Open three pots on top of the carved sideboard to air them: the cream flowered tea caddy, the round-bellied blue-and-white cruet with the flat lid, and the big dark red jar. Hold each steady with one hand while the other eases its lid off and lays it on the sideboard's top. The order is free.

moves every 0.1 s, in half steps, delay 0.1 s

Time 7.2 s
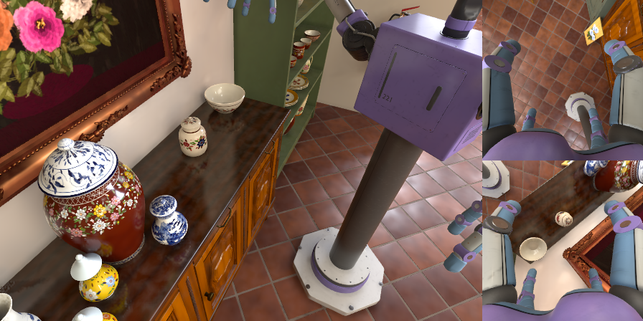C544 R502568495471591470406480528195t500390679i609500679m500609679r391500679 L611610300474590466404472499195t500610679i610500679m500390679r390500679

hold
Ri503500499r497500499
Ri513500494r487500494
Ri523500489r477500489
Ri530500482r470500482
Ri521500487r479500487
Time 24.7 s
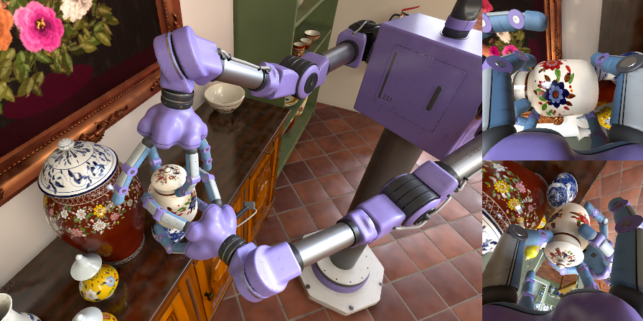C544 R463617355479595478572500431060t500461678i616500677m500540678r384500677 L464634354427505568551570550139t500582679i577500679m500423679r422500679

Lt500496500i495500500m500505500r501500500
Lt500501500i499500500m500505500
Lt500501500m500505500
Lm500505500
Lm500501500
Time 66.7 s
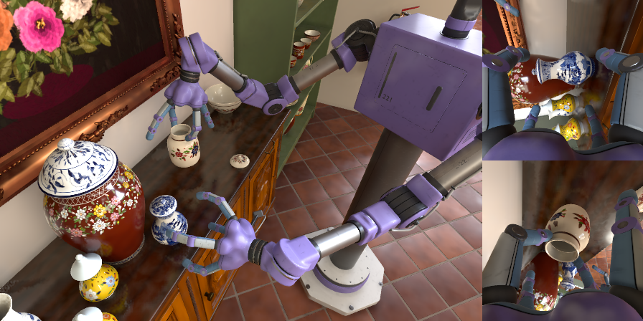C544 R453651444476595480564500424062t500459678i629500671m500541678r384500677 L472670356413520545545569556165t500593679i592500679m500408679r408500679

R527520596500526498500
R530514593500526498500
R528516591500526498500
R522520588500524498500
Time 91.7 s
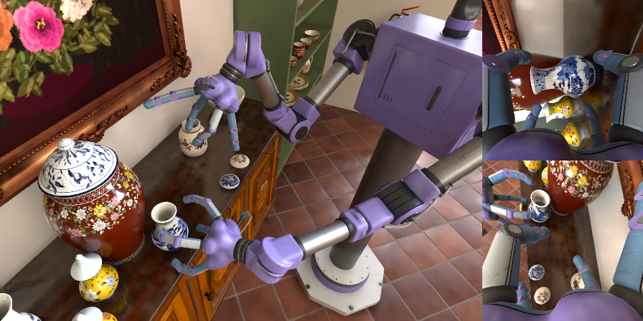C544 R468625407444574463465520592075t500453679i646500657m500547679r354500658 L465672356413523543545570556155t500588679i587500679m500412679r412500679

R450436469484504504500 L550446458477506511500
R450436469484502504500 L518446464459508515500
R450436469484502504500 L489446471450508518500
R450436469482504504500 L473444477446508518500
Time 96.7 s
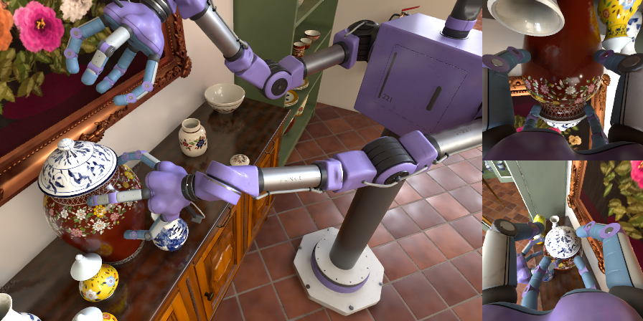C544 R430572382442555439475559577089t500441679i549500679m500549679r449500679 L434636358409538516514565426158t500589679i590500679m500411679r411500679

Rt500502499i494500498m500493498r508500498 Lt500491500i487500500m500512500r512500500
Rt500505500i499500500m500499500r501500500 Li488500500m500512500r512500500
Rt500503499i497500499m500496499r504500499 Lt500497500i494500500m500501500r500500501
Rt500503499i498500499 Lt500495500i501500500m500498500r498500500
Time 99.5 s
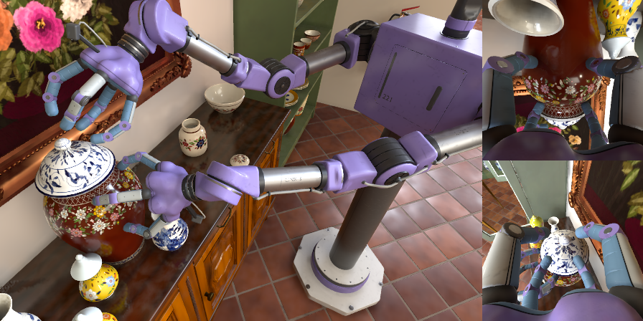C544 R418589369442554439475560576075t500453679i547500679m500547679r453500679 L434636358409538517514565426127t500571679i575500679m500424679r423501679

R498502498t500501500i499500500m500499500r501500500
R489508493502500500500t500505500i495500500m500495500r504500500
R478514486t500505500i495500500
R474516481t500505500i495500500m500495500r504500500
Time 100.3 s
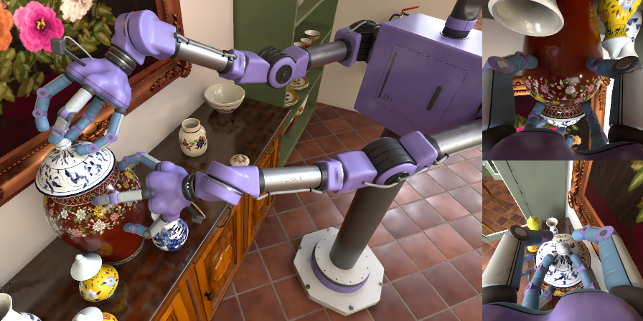C544 R411594364443555439476559577057t500462679i539500679m500539679r459500679 L434636358409538516514565426127t500571679i575500679m500424679r423501679

R496504496t500505500i495500500m500495500r504500500
Rt500505500i495500500m500495500r504500500
Rt500505500i495500500m500495500r504500500
Rt500505500i494500500m500495500r504500500
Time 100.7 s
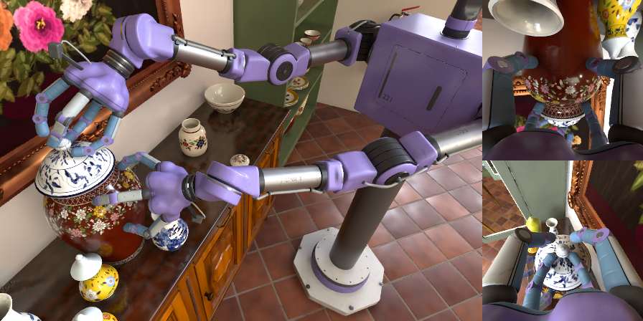C544 R410595363442555439475559577045t500469679i533500679m500533679r464500679 L434636358409538516514565426127t500571679i575500679m500424679r423501679

Rt500505500i494500500m500494500r504500500
Rt500505500i494500500m500494500r504500500
Rt500505500i494500500m500494500r504500501
Rt500505500i494500500m500494500r505500501
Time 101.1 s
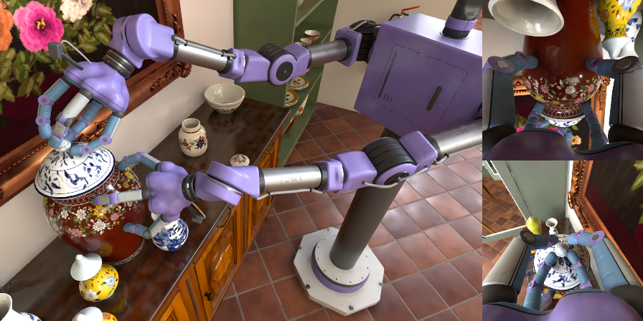C544 R410595363442555439475559577032t500475679i526500679m500527680r469500679 L434636358409538517514565426127t500571679i575500679m500424679r423501679

Rt500505500i494500500m500499499r501500500
Rt500505500i494500500
Rt500505500i494500500
Rt500505499i493500499r500501499
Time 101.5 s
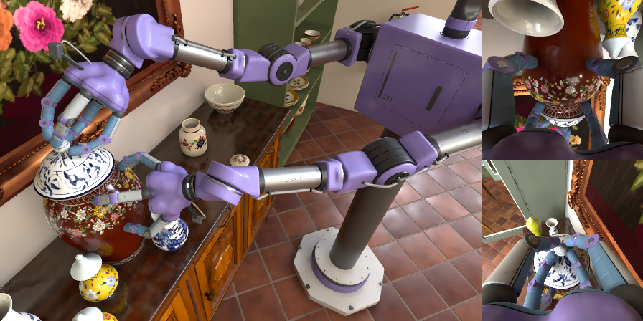C544 R410595363442555439475559577025t500481679i519500680m501526679r469499680 L434636358409538517514565426127t500571679i575500679m500424679r423501679

Rt500506500i493500499
Rt500505500i494500499
Rt500501500i494500500
Rt500499500i495500500
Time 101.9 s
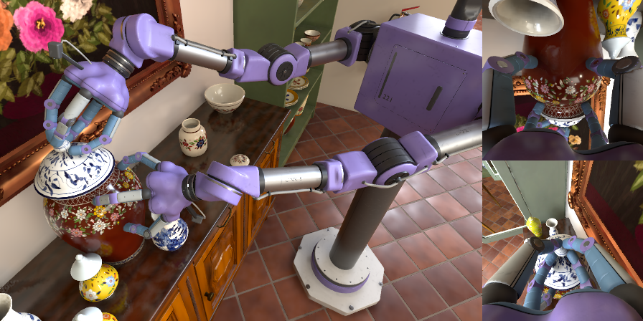C544 R410594363442555439475559577020t500487680i512500679m500527679r469500679 L434636358409538517514565426127t500571679i575500679m500424679r423501679

Ri494500500
Rt500513493i485500490m500484492r516500493
Rt500521487i473500479m500472484r528500485
Rt500519488i475500480m499475485
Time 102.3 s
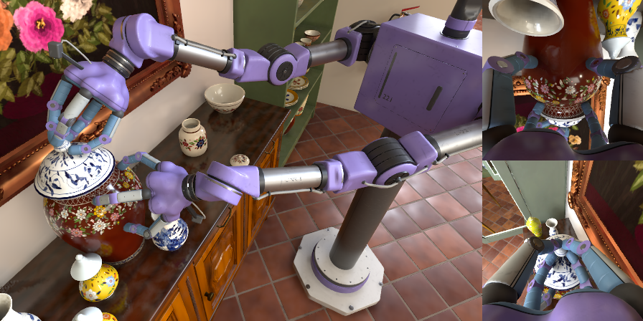C544 R410594363442555439475559577017t500488678i509500679m501524678r470500678 L434636358409538517514565426127t500571679i575500679m500424679r423501679

Rt500520487i472500478m499471482r529500483
Rr530500483
Rt500521487m499470482
Rt500521486i471500478m498469481r531500482
Rt500522486i470500477r532500482
Rm498468480r533500481
Rt500523485i469500476m498467479r533500480
R500500500t500523484i468500475m498466478r535500479
R500490500t500524483i468500474m498465477
R500480498i467500473r536500477
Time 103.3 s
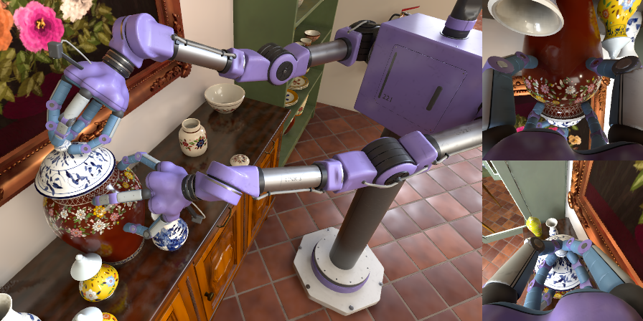C544 R410594363442555439476559577015t500489678i508500678m501524678r471500678 L434636358409538516514565426127t500571679i575500679m500425679r423501679

R498464498t500525482i465499471m498462474r538500475
R500454500t500526481i464499470m498460472r540499474
R500450502
R502456502
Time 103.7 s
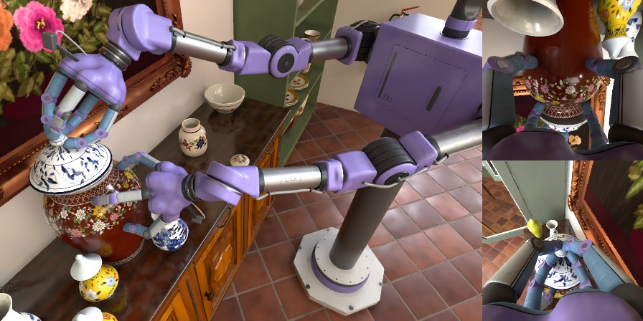C544 R410589362442555439476559577015t500490677i507501678m501524678r471501678 L434636358409538516514565426127t500571679i575500679m500425679r423501679

R502472502
hold
R500498500
hold
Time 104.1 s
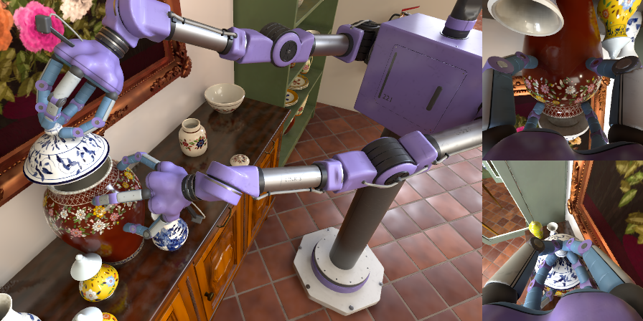C544 R410584363442555440476559577015t500490677i507501678m501524678r471501678 L434636358409538516514565426127t500571679i575500679m500425679r423501679

R500496500
Ri465499471r540500473
hold
R502492502498502500500
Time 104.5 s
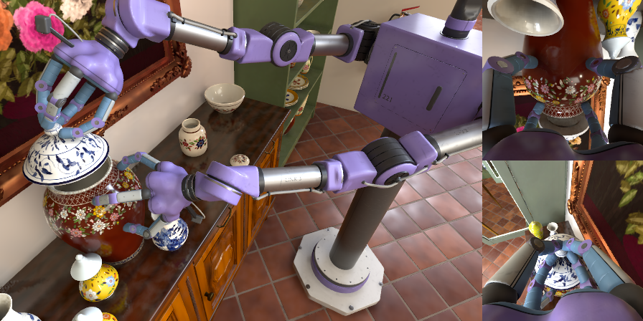C544 R410584363442555439476559577015t500490677i507501678m501524678r471501678 L434636358409538516514565426127t500571679i575500679m500425679r423501679

R506484503498506500500
R513482509500508500500
R516486516500508500500
R519492530500510500500i466500472m497460471
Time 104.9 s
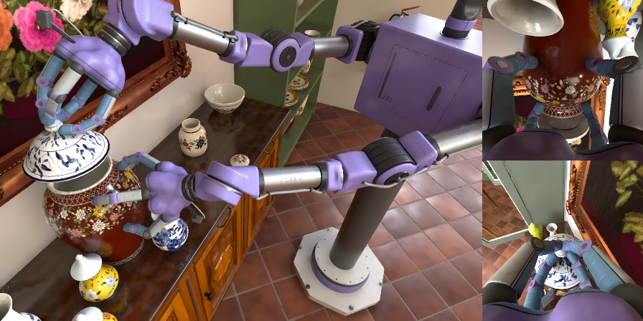C544 R411581363440554441478560577015t500490677i507501678m501524678r471501678 L434636358409538516514565426127t500571679i575500679m500425679r423501679

R525496544500510500500 Lt500499500i495499500m501504500r502499500
R532500555500512500500 Lm501503500
R535508565500514500500 Lm501504500
R538514572502514500500 Li496499500
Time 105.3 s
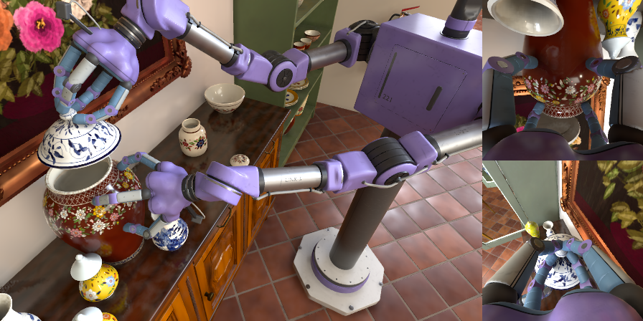C544 R417580372436554446484560579015t500490677i507501678m501524678r471501678 L434636358409538516514565426126t500571679i574499679m500425679r423500679

R539520576502512500500
R539528578500510500500
R539540576500510500500 Lm500504500
R536550571500508498500 Lm500503500
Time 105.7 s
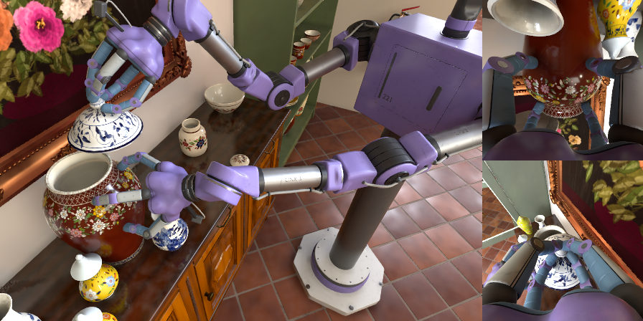C544 R425584388431554452491560580015t500490677i507501678m501524678r471501678 L434636358409538516514565426126t500571679i574499679m501425679r423500679

R533560565500506498500
R531568563i467499473r541500472 Li496500500
R527576559502502500500
R520582552504500500500
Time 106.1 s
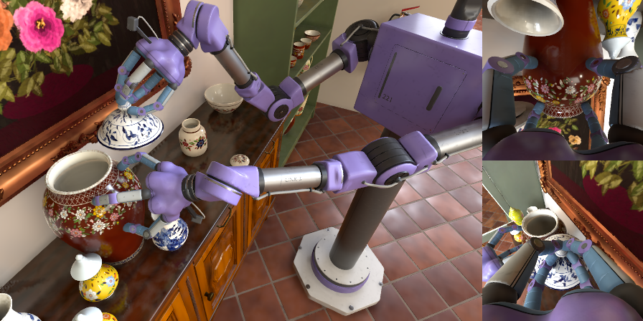C544 R432597402428553455494560580015t500490677i507501678m501524678r471501678 L434636358409538517514565426126t500571679i574499679m501425679r423500679

R514588539m496459470
R507592527502500496500
R498596520502504496500
R492596515500506498500
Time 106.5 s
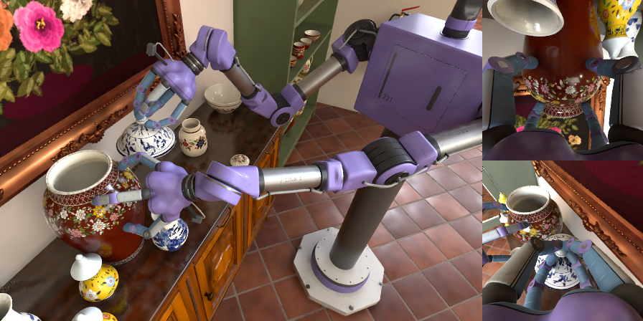C544 R436615411428554456495559581015t500490677i507501678m501524678r471501678 L434636358409538516514565426126t500571679i574499679m501425679r423500679

R487594509498506500500 Lm499503500
R482592504498504500500i467500474r541501472
R477594496500502500500
R477592490
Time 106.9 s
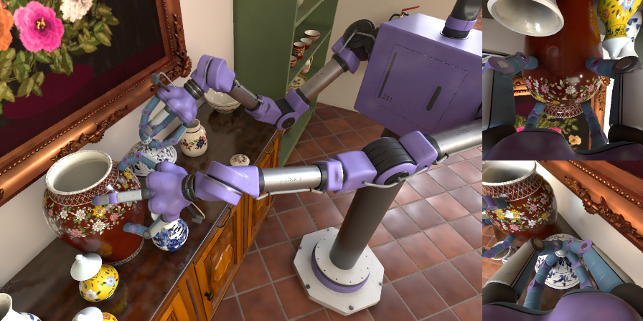C544 R433635413427555458499560580015t500490677i507501678m501524678r471501678 L434636358409538516514565426126t500571679i574499679m500425678r423500679

R478592484
R480588484
R482586486500498500500
R489576491i468500475m495459470 Li497501500
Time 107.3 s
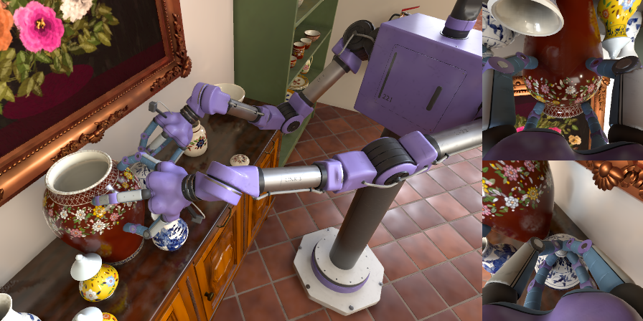C544 R428656410427555459499559581015t500490677i507501678m501524678r471501678 L434636358409538516514565426126t500571679i574499679m500425678r423500679

R498566496
R502550500
R502536500
R500522500
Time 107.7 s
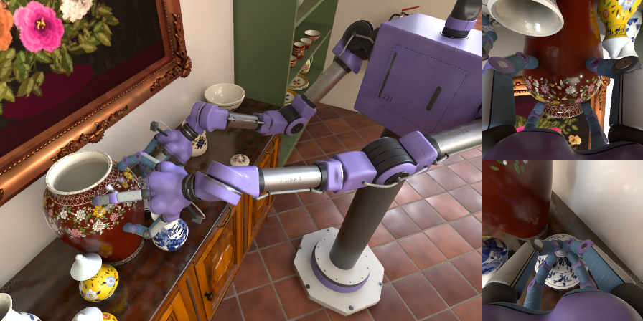C544 R427670409428555458498559581015t500490677i507501678m501524678r471501678 L434636358409538516514565426126t500571679i574499679m500425678r423500679

R500508500
hold
hold
R500502500t500515491i481500488m497475486r525501487 Li498500500m500501500r502500500
